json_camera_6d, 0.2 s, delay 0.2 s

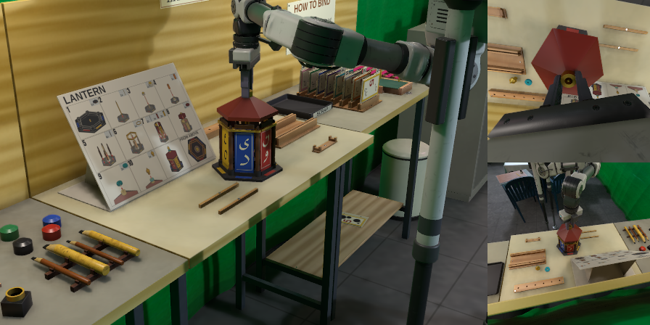R 9 -190 1658, 1 93 38, -25 37 -90, 26. Base. Camera 677, 0 -93 -38
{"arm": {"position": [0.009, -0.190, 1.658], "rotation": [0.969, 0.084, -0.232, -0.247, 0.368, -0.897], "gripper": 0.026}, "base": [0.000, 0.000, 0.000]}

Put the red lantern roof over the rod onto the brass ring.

{"arm": {"position": [0.009, -0.188, 1.659], "rotation": [0.969, 0.085, -0.232, -0.247, 0.367, -0.897], "gripper": 0.000}, "base": [0.000, 0.000, 0.000]}
